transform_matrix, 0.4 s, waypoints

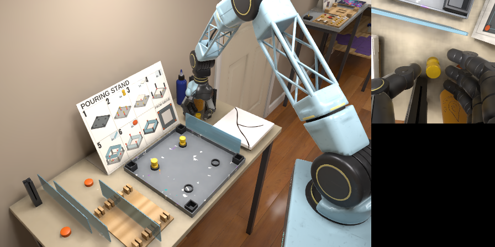R 598 -472 45, 3 0 -100, 99 -16 3, 40, tips 0 -33 176, 30 31 178, 0 31 178, -30 30 178. Base. Camera 251 622 897, 27 -73 -62, -94 -35 0
matrix: 0.158 0.987 0.032 0.598 0.987 -0.158 -0.004 -0.472 0.001 0.032 -0.999 0.045; gripper: 0.040; thumb: 0.000 -0.033 0.176; index: 0.030 0.031 0.178; middle: 0.000 0.031 0.178; ring: -0.030 0.030 0.178
base: 0.000 0.000 0.000

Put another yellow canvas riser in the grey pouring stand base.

matrix: 0.164 0.985 0.047 0.598 0.986 -0.164 -0.005 -0.472 0.003 0.047 -0.999 0.045; gripper: 0.018; thumb: 0.000 -0.021 0.176; index: 0.030 0.022 0.178; middle: 0.000 0.019 0.178; ring: -0.030 0.018 0.178
base: 0.001 0.000 0.000
